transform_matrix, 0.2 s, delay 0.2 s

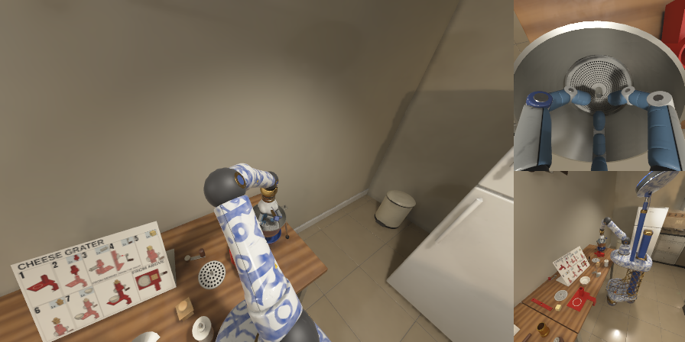R 468 -218 142, 0 0 -100, 66 75 0, 28, tips 0 -22 132, 19 11 132, -19 10 133. Base. Camera 16 106 825, 71 -42 -57, -51 -86 0
matrix: -0.752 0.659 0.004 0.468 0.659 0.752 -0.001 -0.218 -0.004 0.002 -1.000 0.142; gripper: 0.028; thumb: 0.000 -0.022 0.132; index: 0.019 0.011 0.132; middle: -0.019 0.010 0.133
base: 0.000 0.000 0.000

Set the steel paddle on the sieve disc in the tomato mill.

matrix: -0.752 0.659 0.002 0.467 0.659 0.752 0.000 -0.214 -0.001 0.001 -1.000 0.205; thumb: 0.000 -0.023 0.133; index: 0.019 0.012 0.133; middle: -0.019 0.010 0.132
